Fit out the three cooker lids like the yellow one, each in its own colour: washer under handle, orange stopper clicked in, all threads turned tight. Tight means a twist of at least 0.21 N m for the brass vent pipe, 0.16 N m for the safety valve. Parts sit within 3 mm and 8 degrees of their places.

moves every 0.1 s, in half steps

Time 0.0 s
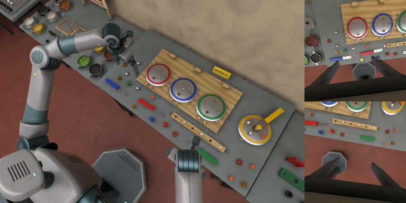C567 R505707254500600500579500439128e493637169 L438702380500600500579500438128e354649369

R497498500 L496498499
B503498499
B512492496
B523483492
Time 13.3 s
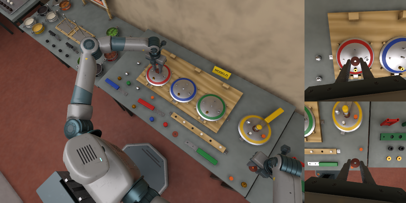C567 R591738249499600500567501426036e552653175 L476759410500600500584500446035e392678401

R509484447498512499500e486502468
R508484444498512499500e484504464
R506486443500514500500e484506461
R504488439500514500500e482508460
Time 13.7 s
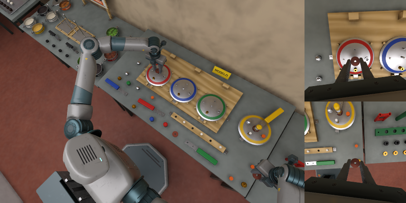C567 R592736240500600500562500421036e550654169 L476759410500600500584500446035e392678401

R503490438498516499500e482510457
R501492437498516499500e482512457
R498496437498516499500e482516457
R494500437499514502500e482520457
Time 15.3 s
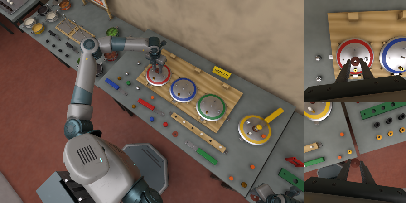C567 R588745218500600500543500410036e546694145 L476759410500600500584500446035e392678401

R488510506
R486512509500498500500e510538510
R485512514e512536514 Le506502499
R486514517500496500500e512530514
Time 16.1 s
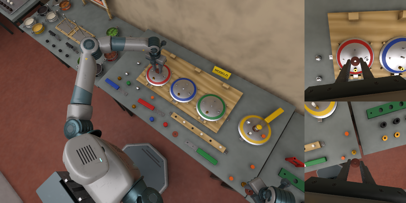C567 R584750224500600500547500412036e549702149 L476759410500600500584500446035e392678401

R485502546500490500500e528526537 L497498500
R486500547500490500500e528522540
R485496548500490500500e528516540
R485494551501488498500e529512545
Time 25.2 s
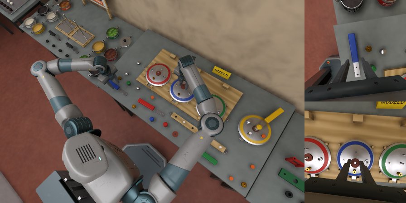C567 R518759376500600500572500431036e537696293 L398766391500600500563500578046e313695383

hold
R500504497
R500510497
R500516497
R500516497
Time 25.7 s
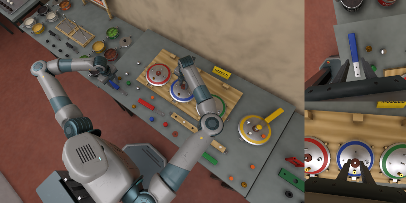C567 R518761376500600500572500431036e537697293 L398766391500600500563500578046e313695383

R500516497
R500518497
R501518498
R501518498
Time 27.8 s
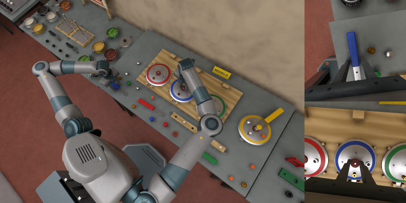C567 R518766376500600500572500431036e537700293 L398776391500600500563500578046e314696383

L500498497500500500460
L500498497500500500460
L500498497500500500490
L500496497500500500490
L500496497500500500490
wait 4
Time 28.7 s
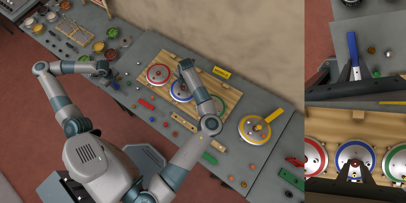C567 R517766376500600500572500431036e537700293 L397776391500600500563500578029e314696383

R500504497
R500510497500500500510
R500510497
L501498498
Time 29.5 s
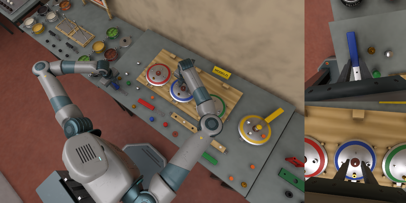C567 R518767376500600500572500431046e537700293 L398776392500600500563500578029e314696383

R496424482
R491426461500500500506
R481446430
R476470399
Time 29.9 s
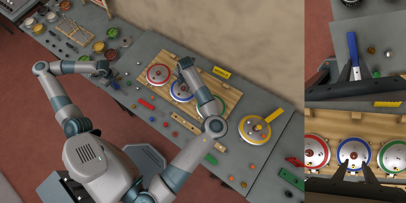C567 R516755370500600500572500431052e540694290 L398776392500600500563500578029e314696383

R469488372
R463496353
R458498342
R457500336
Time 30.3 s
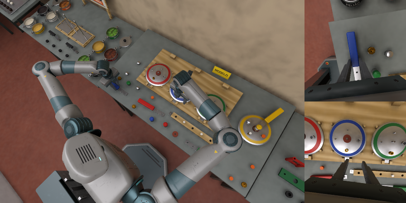C567 R511754351501600501572500431052e552694276 L398776392500600500563500578029e314696383

R457500336
R457500336
R457500336e541496419
R459500338
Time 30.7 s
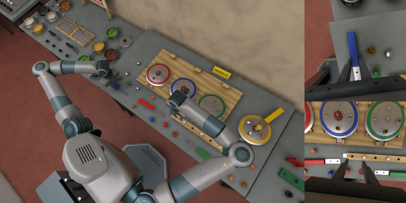C567 R504754325501600501572500431052e560694262 L398776391500600500563500578029e314696383

R461498352
R466500369
R474510403
R483526431
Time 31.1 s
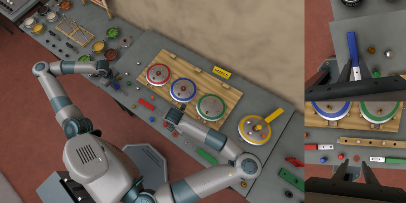C567 R498755303501600501572500431052e565693252 L398776391500600500563500578029e314697383

R496550465
R507566490
R511560505
R510542507
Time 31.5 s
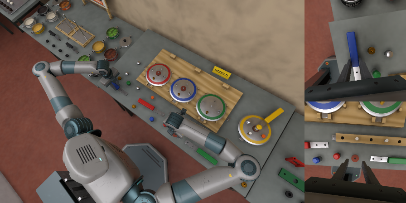C567 R499764301500600500572500431052e566700249 L398776392500600500563500578029e314697383

R505520504
R501508498
hold
hold
hold
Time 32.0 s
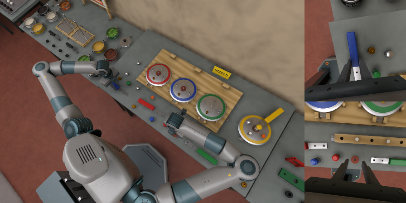C567 R499766301500600500572500431052e566702249 L398776392500600500563500578029e314697383

R500522497
R497544498
R498556496500498500500e497538500
R500550497e500530497
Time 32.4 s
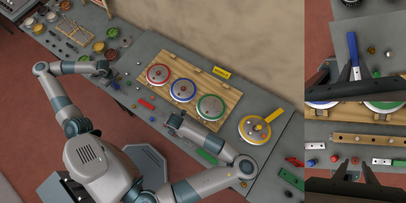C567 R499770301500600500572500431052e566706249 L398776392500600500563500578029e314697383

R500534497
R500520497
hold
hold
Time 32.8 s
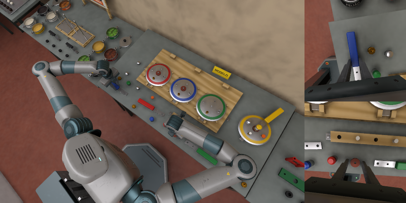C567 R499776301500600500573500431052e566708249 L398776392500600500563500578029e314696383

R500500497
R500500497500500500460
R500500497500500500460
R500498497500500500460
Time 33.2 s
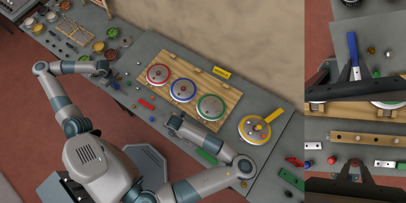C567 R499776301500600500573500431034e565708249 L398776392500600500563500578029e314696383

hold
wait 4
R500468497 L500466497
R503436500 L502434497
R513402507 L517400497500504500500
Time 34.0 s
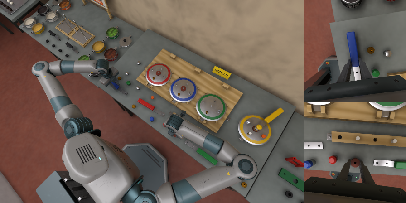C567 R499774301500600499573500431034e566706249 L398774392500600500563500578029e313696383

R528390515 L537388497500512500500
R553402533 L570398499500524500500
R577424548 L602420499500534500500
R598454563e504474481 L632450499502544501500e634420564
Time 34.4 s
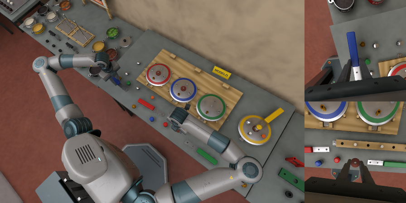C567 R506757306500600499573500431034e566696247 L406756392500600500571500571029e322689388

R612476573e503488485 L650474500500550500500e657424563
R620490579e502498494 L660488500501554498500e667434556
R624496581e499502504 L664496497501556498500e671448546
R625498583 L666498499501556498500e672462538
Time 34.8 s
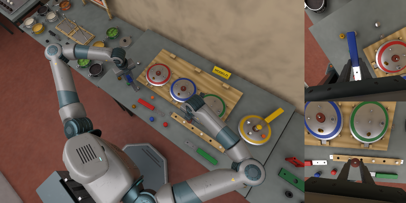C567 R524754319499600499573500431034e567695246 L431753392499600500588501548029e347677398

R625498583 L666498499501556498500e672472528
R625498583 L668498500500556497500e672482518
R624500582 L666498499500556497500e669490508
R612500573 L668498500501556498500e668500500
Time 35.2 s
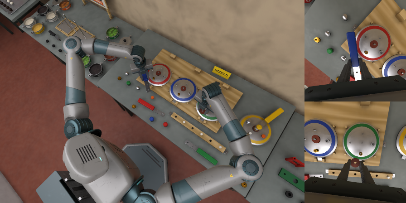C567 R544754332499600499573500431034e565695251 L458753392499600499598501518029e374673401

R598500563 L665498500501556498500e667504490
R574504548 L665498500502556497500e666512481
R550510533 L665498500502556497500e663516472
R529518518 L665498500502556497500e663520462
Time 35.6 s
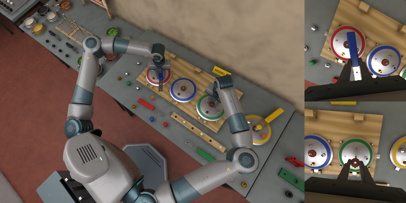C567 R558755341499600499573500431034e563695257 L485753393499600499599501487029e401674399

R511522508 L665498500501556498500
R503522502 L665498503501556498500
R498518499 L663498503502556497500
R498512499 L646498502502552497500
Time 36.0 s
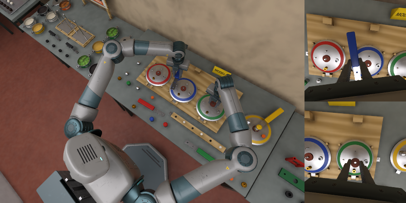C567 R560758342500600500573500431034e563697257 L511753393499600499590500457029e427678390

R497506498 L626498502502544497500
L592504502501532498500
L564508504501522498500
L534518505
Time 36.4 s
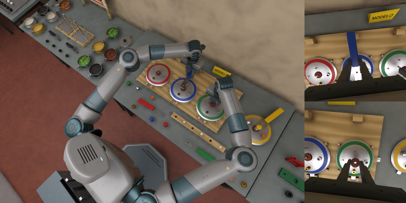C567 R560759342500600500573500431034e563697257 L529754393499600499579500439029e445683379

L515522503502506497500
L502522501
L497518500
hold
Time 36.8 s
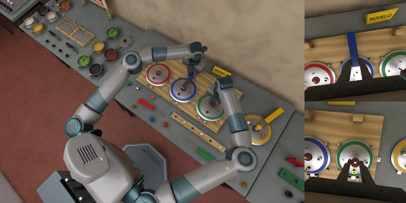C567 R560759342500600500573500431034e563697257 L532758393500600500578499437029e447685378

L497504500
hold
hold
L497498498
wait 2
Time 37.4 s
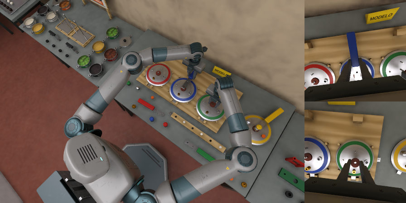C567 R560759342500600500573500431034e563697257 L532759393500600500578499437029e447686378

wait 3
R497498500 L494498501
R496498502
hold
hold
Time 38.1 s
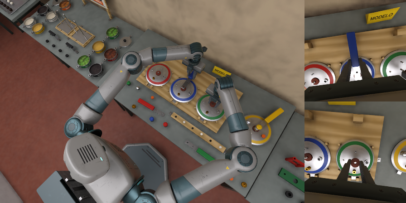C567 R559759343500600500573500431034e563697258 L531759393500600500578499437029e447686378

hold
L497496498
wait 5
R497504498 L496504499
R495510496 L494510501
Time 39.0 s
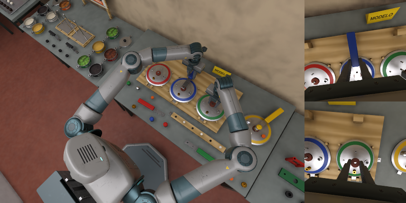C567 R559760343500600500573500431034e562697258 L531759393500600500578499437029e446686379

R495514496 L494516501
R497516498 L497516500
R497516498 L497518500
R497518498 L497520498
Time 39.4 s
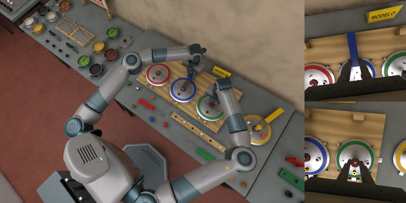C567 R559763342500600500573500431034e563699257 L531762394500600500578499437029e446688379

R497518498 L497522498
R498518499 L497522498
R498512499
L497506500
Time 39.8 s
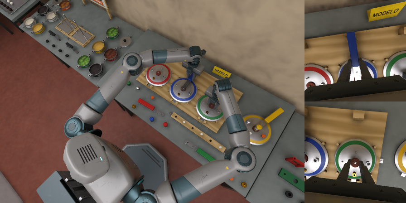C567 R559765342500600500573500431034e563700257 L531766393500600500578499437029e447690379

hold
R498504499
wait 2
R499502502
hold
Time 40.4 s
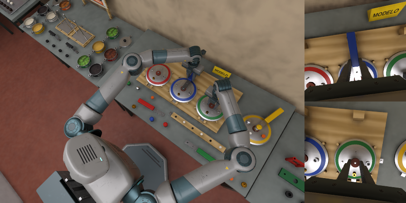C567 R559765342500600500573500431034e563700257 L531766394501600500578499437029e447690379

R500502503
hold
hold
R496498499
R497498498
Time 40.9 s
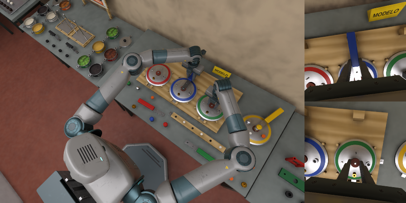C567 R559766343500600500573500431034e563701258 L531766394501600500578499437029e446690379

hold
hold
hold
R497504500 L497498498500500500510
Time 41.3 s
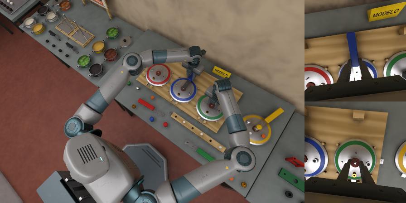C567 R559766342500600500573500431034e563701257 L531766394501600500578499437029e446690379

R497510500500502500513
R497510500
R497506498
hold
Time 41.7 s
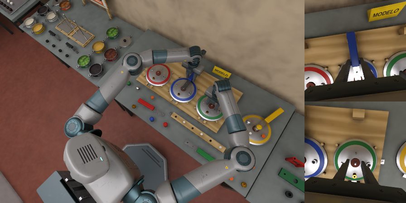C567 R559767343500600500572500431047e563701258 L531766394500600500578499437039e447690379

R497494498
R498470499
R497442498 L496494499
R492424487500508500500 L496470499
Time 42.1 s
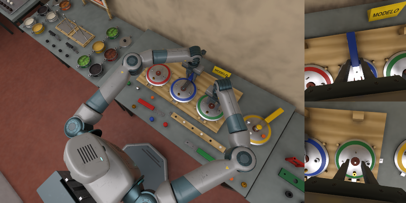C567 R559763342500600500572500431047e563700257 L531766394500600500578500437039e447690379

R485424467500520500497 L494442498
R474446440500538500500 L484428488500490500500
R464468413500554500500 L466434475500478500506
R456488390500568500500 L440458457500458500500e443456535
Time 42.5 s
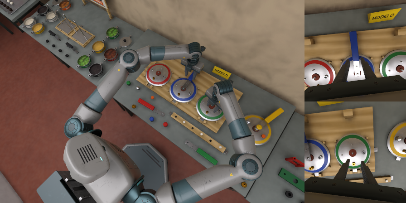C567 R555754333500600500556500417044e565695251 L528756392501600500582500443045e444684380

R448496374500578500500 L414478438500442500500e422456547
R444498366499586502500 L388490422499424502500e404454552
R440498361499588502500 L371496409499412502500e399452548
R440498361499590502500 L362498404497404500500e398452542
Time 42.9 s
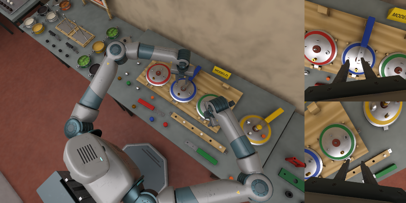C567 R547754312501600500513500401044e570695233 L512754380501600501598499480045e429676388

R441500359499590502500 L359500401497402500500e401454535
R441500359499590502500 L358500400497402500500e410456526
R443500363499588502500 L356500399497400500500e416456518
R448498374499580502500 L357500397497400500500e423456511
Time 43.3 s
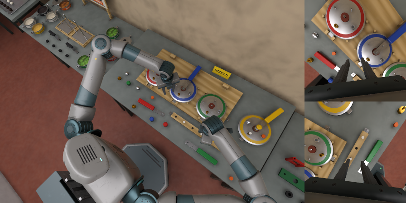C567 R539754293501600501470501405044e572695215 L493754366501600501596499527045e413667393

R455500391499570502500 L359500401497402500500e432458505
R463510417499554502500 L371500409496412502500e442462502
R476524441499538502500 L388502422496422502500
R491546461499522502500 L414510441498440503500
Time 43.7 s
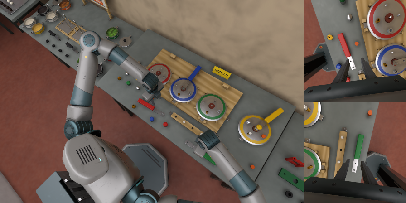C567 R533756277501600501439501421044e571695202 L470754350501600501568499574045e403660394

R504562474 L439524458499458502500
R509556484 L458546480499476502500
R508542489 L470564498
R504520495 L477560505
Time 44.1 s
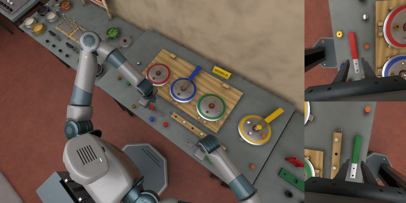C567 R534765274500600500436500423044e570700198 L463762347500600500556499583045e401662395

L484542506
L490520503
hold
L497502500
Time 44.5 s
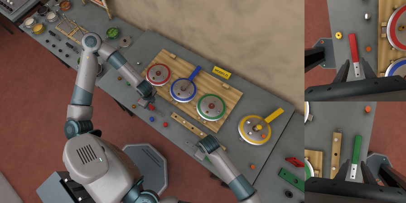C567 R534766274500600500436500423044e570701197 L462765347500600500556500583045e400665396

hold
hold
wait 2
R497522500 L497522500e509510501
R496542502 L499544502
